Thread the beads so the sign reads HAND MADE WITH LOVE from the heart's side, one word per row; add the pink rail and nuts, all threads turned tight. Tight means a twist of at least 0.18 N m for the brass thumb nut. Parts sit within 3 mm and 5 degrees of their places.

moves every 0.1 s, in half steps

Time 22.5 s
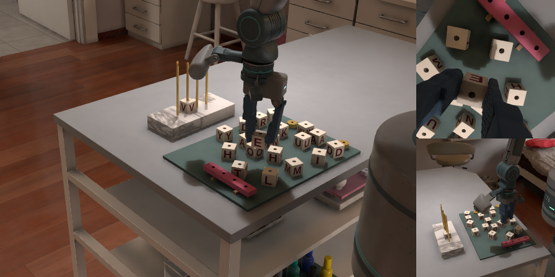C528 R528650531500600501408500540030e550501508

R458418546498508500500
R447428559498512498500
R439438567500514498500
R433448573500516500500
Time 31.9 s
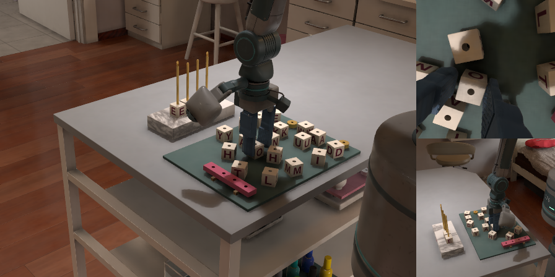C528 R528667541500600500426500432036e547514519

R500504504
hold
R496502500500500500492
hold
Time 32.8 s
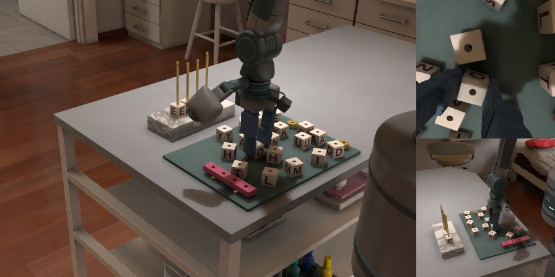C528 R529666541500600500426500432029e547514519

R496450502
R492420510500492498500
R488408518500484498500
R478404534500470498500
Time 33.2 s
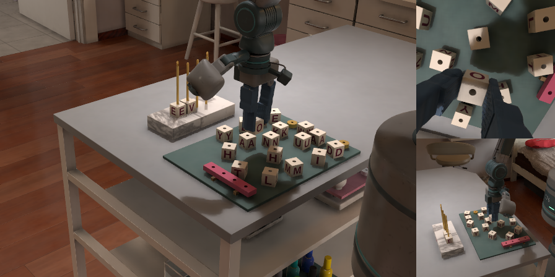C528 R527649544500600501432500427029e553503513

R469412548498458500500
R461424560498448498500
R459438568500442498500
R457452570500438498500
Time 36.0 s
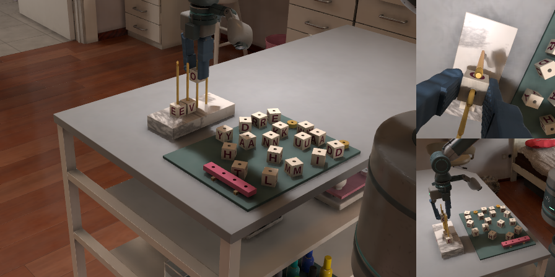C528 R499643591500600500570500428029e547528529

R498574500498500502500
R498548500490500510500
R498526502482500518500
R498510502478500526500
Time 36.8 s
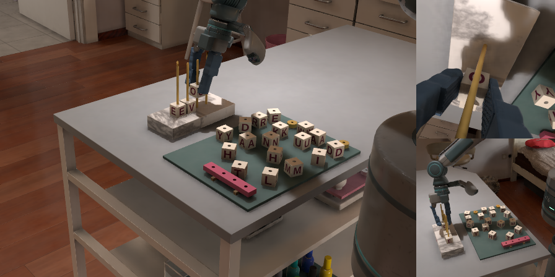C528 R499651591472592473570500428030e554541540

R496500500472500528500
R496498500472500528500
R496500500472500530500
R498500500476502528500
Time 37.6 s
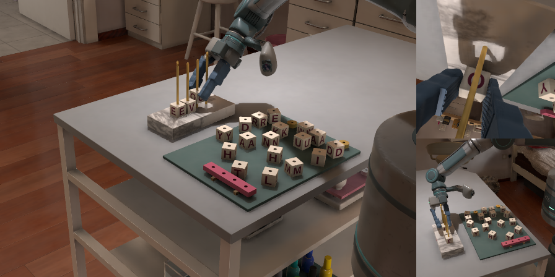C528 R499656591449571451570500428030e563561549

R498538500500500498500
R498522500
hold
hold
hold
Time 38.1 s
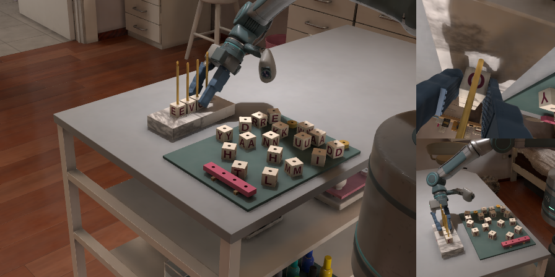C528 R499659591450572451570500428030e563565549

R498504500500500500506
hold
hold
hold
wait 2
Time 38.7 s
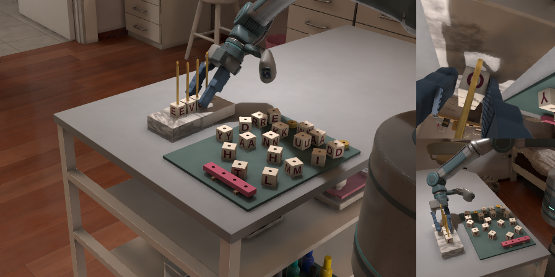C528 R499659591450571451570500428036e563565549

R498492500
R500478498500500498500
R500448500504500494500
R500424502510500488500
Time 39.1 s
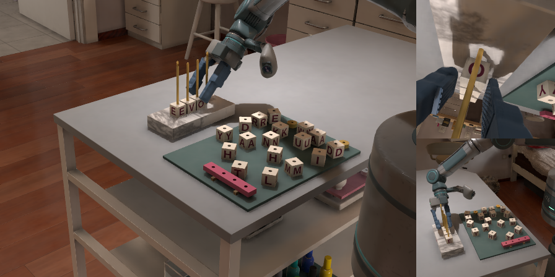C528 R499654590451573452570500428036e563559548

R500406506524500474500
R502408506536500460500
R502408508544498454500
R504414508543498452500
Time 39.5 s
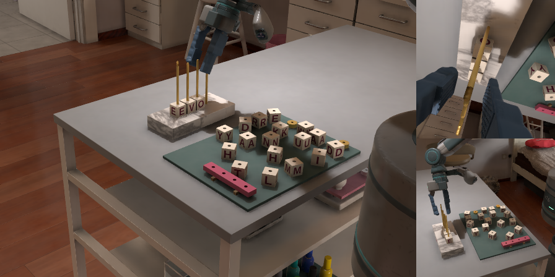C528 R500635591469590471569501428036e558532539

R504428508536500458500
R504444504528502466500
R508464488522506474500
R514478470516512480500
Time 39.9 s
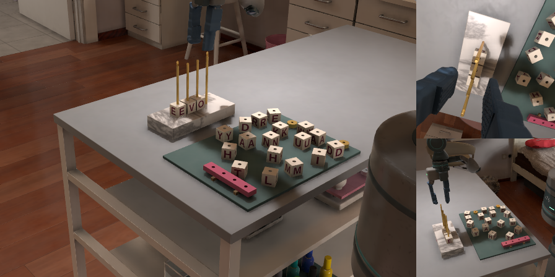C528 R502622591491599492568500426036e554518528

R525494440512522484500
R535506418508530488500
R539520402504536492500
R541530396502538494500
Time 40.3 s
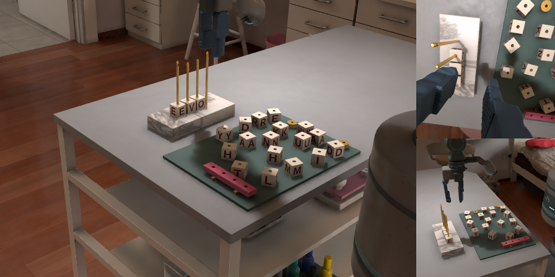C528 R509622576499600500552501414036e556504517

R539534396500538498500
R539534396498538498500
R541536396496538500500
R539538394496538500500
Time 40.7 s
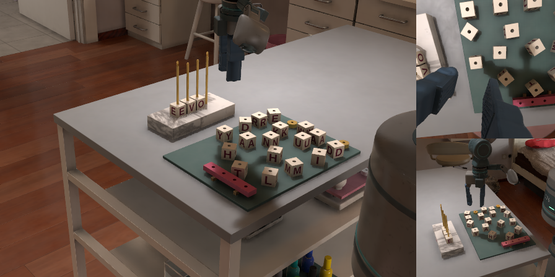C528 R518629554500600501526501404036e558496508

R539538396498538500500
R539540396498538498500
R539546398498538498500
R539550400498536500500
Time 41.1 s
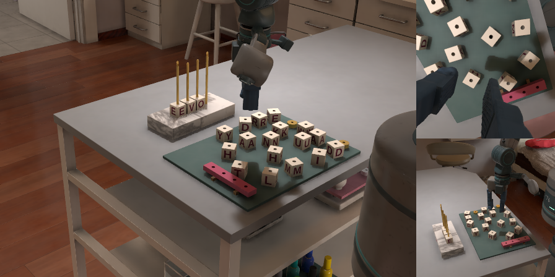C528 R527637533500600501499501400036e558492501

R537556404498534500500
R535560410498534500500
R529568424498528500500
R521568440498522500500
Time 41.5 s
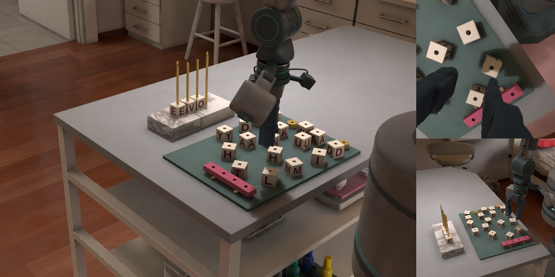C528 R535649515500600501476501403036e552494499

R512558464498512500500
R504542482500506500500
R500524494500502500500
hold
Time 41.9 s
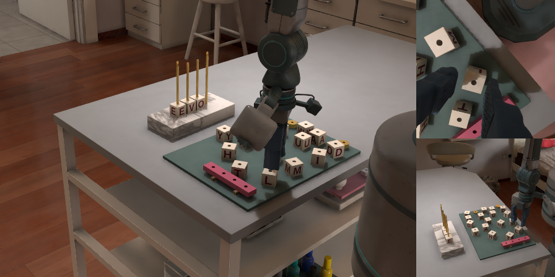C528 R537657510500600500470500405036e546501502

R496504500
hold
R498508500
R498524498
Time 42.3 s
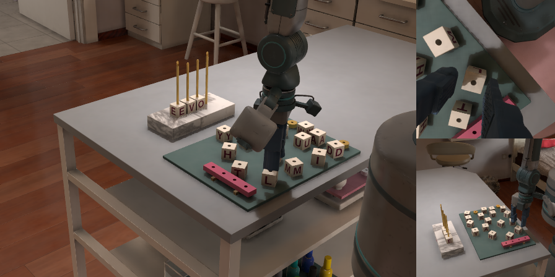C528 R537658510500600500470500405036e546501502

R496540498
R496548498
R498542500
R500526504
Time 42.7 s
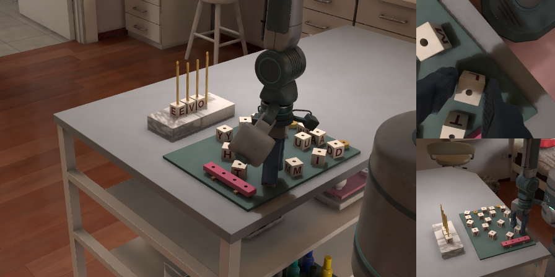C528 R537666510500600499470499405036e541508505

R500510506
R500502506
hold
hold
R498502502500500498492
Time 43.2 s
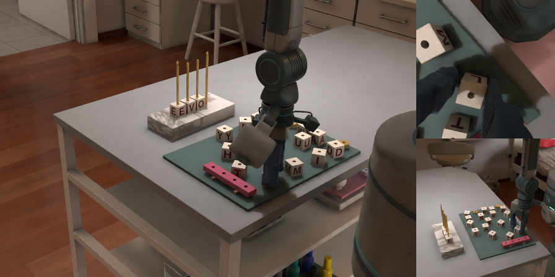C528 R537667510500600500470499405036e541509506

hold
hold
hold
hold
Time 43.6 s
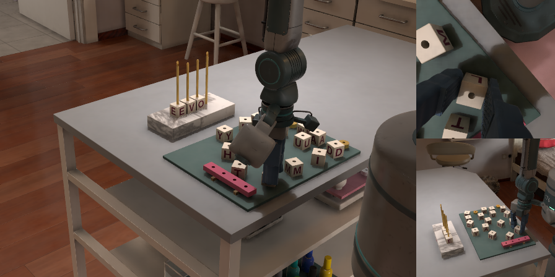C528 R537666510500600499470499405030e541509506

hold
R496476502
R496446504
R494422514502496500500
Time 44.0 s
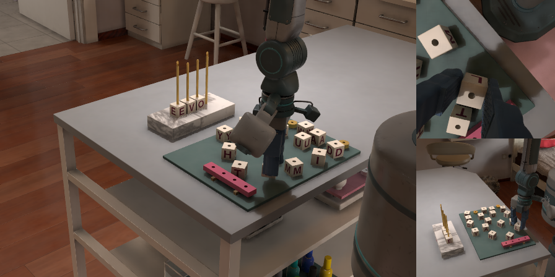C528 R537659511500600499470499405030e544504504

R490416528502492500500
R479416548500484498500
R473420568500478498500
R467432584500470498500
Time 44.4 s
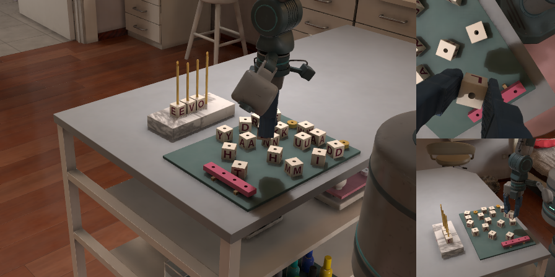C528 R533641521500600500482500402030e556491499

R463442594500466498500
R461454602500464498500
R461460606500464500500
R461468608502464500500
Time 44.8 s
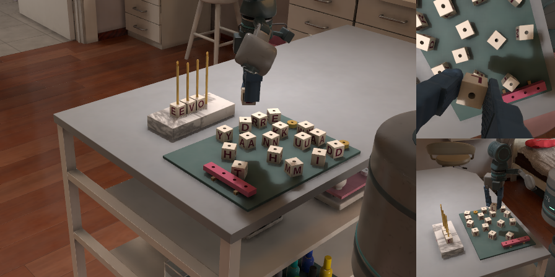C528 R526631542500600499508499400030e561491502

R459472608502464500500
R459474610502464498500
R461476610502462498500
R459476610502462500500
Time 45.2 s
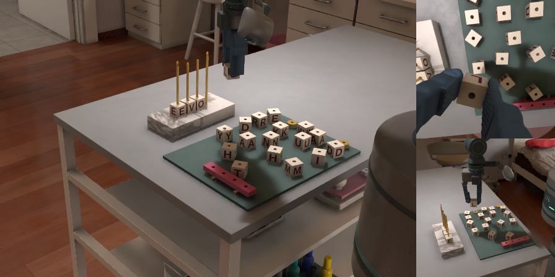C528 R518625564500600499535499406030e559497511

R459476610502462500500
R459478610502462500500
R461480610502464500500
R463486602502466500500
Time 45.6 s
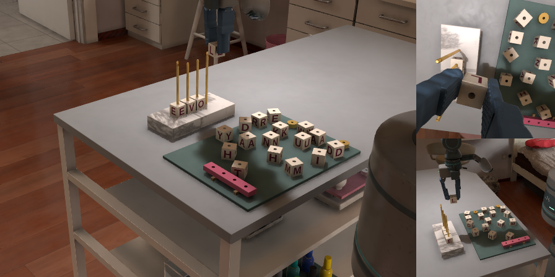C528 R510620586500600499558499419030e556508521

R467492588502470500500
R475502564502478500500
R482510542502486500500
R488510520
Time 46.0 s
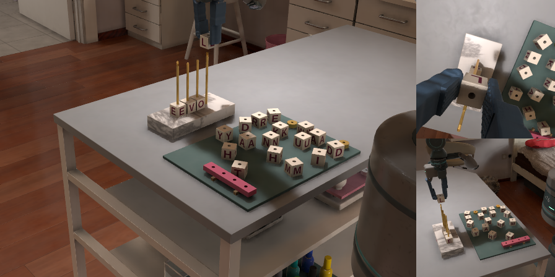C528 R506620598501600499570499428030e554519528

hold
hold
hold
R496518502
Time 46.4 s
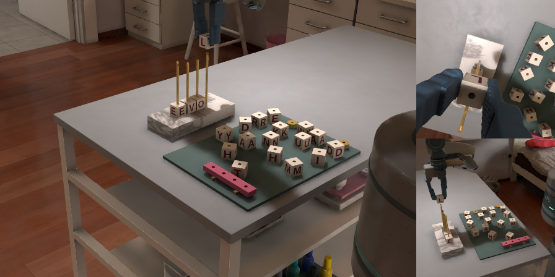C528 R506620598500600500570500428030e553519528

R496532502
R498542502
R498548502
R498564500
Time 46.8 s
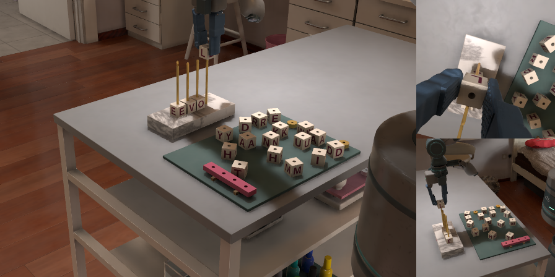C528 R506629598500600500570499428030e552523530

R496582500
R496590502
R496590502500500502500
R498576500498500504500
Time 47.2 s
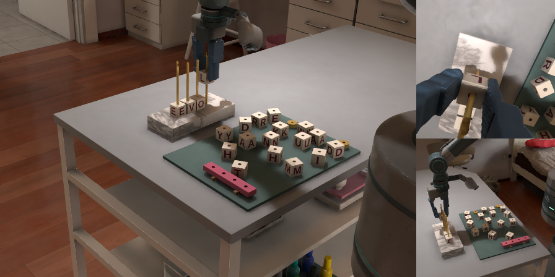C528 R506646598500600499570500428030e550532533

R498556500494500508500
R498532500486500516500
R498516500478500524500
R496504500474500528500
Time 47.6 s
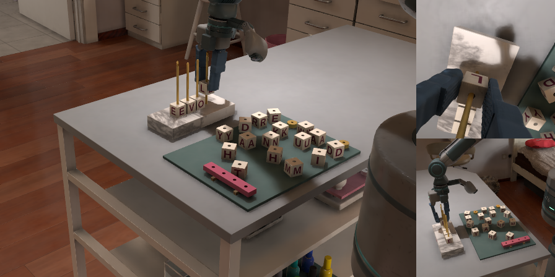C528 R506652598488598488570500428030e553538538

R496502500474500528500
R496502500474500528500
R496502500474500526500
R496504500476500524500
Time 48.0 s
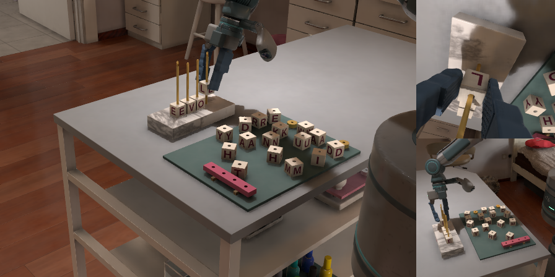C528 R505651597470591470570500429030e559545544

R496510500482502520500
R496526500490502512500
R496542500
R496546500500500498500
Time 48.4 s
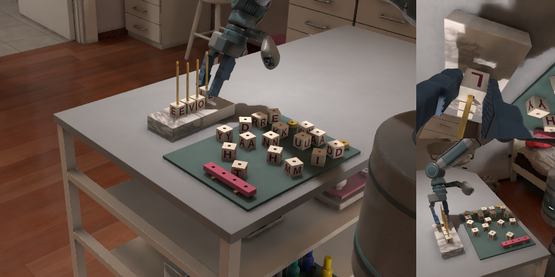C528 R505657597463586465569500428030e562553547

R498536500
R498520502
hold
hold
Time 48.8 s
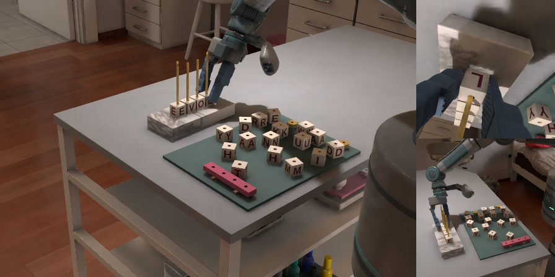C528 R505659597464587465570500428030e561556547

R498508502500500500506
hold
hold
hold
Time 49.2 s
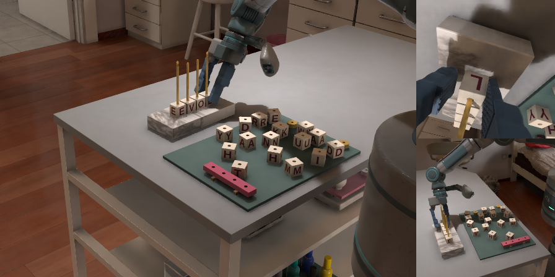C528 R505660597464586465570500428036e561556548

hold
R498502500
hold
hold
hold
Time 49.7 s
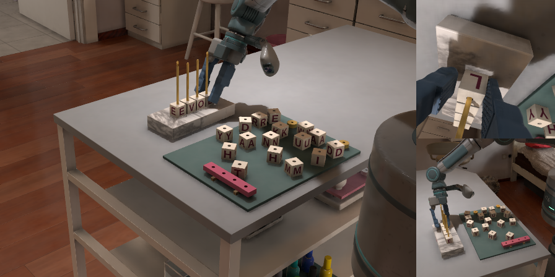C528 R505660597464586465570500428036e561556547

R498492500
R500478498502500498500
R500448500504500496500
R500420502506500492500
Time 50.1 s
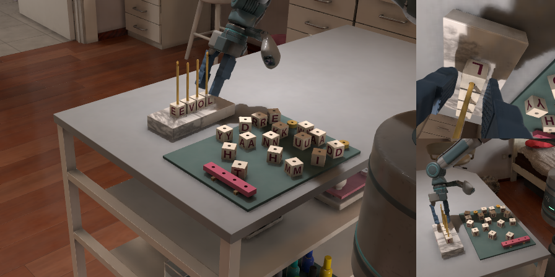C528 R506652597465588467569500428036e561550546

R500400504518500480500
R502394506528500468500
R500396506532498464500
R502408508528500466500
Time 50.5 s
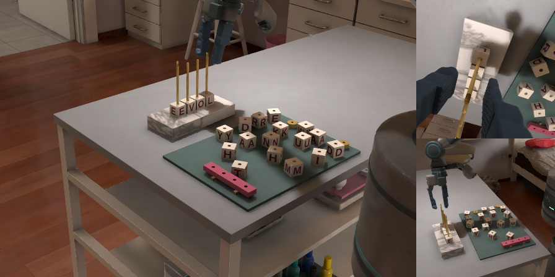C528 R507631598483597485569501428036e558529537

R504430504522502472500
R508452500516508480500
R522474490512520484500
R538490482510534486500
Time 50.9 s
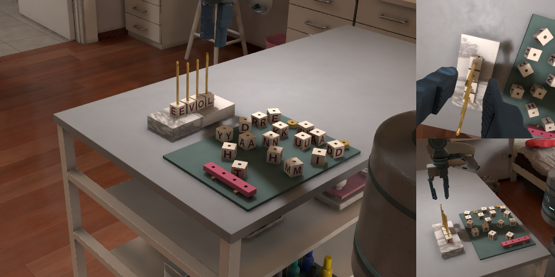C528 R511622597496600497562500421036e557518529

R552506471506550490500
R560518463502560494500
R566526461500564496500
R568532461500564496500
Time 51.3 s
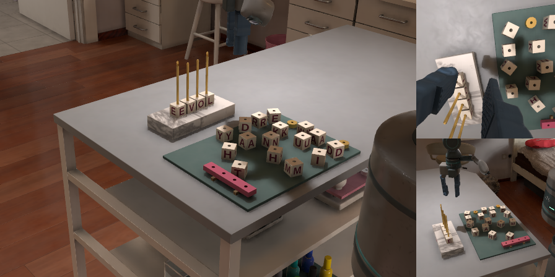C528 R524625589499600500524501403036e562508525

R566536461498564498500
R566538459498564498500
R566538461498566500500
R566540459500566500500
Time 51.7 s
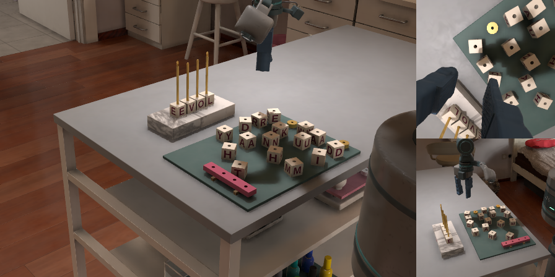C528 R538632581500600500477500403036e567503523

R566544459500566500500
R566550459498564498500
R566560461498564500500
R564568463500562500500
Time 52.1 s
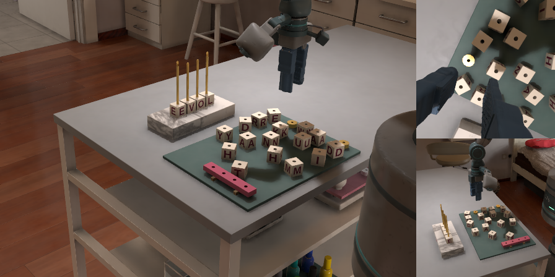C528 R553643573500600500436500423036e572501524

R556574467500554500500
R540574472500540498500
R522562484500524498500
R508546494500510500500
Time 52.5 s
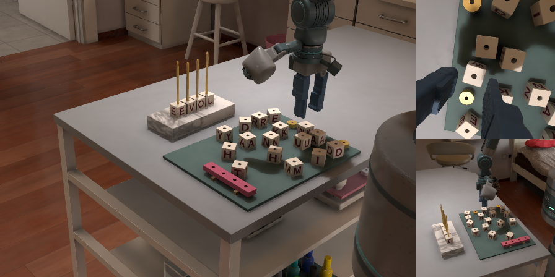C528 R560656568500600500418500442036e574507530

R500524498
R498510500500500500500
hold
hold
R498522500
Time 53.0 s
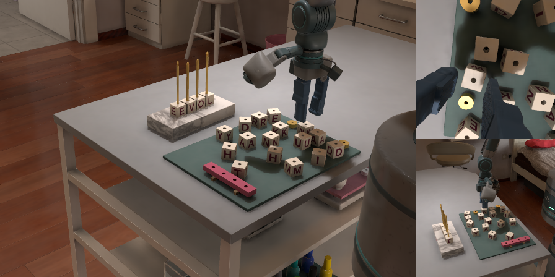C528 R561658568500600500418500443036e574509531

R498542500
R498550500
R496540502
R498524502
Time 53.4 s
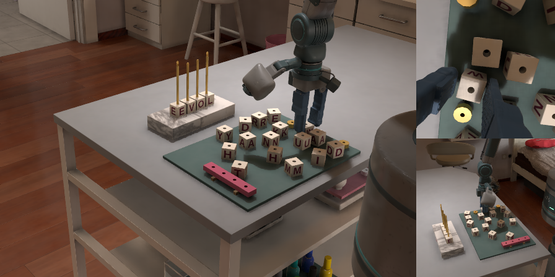C528 R561666568500600500418500443036e572515535

R500510504
hold
R500502502
hold
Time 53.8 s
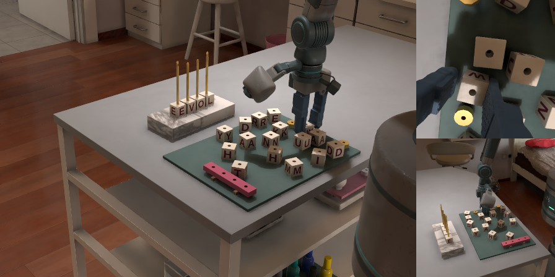C528 R561667569500600500418500443036e572516536

R498502500500500498489
hold
R496502500500500500500
hold
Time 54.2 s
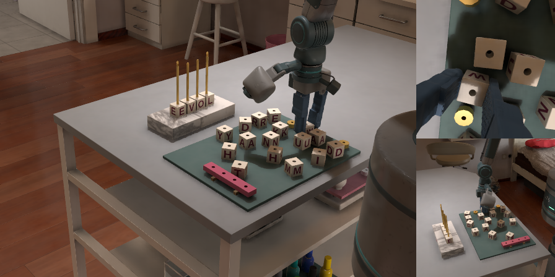C528 R561667569500600500418500443029e572515536

hold
hold
R498478500
R496452502500502500500
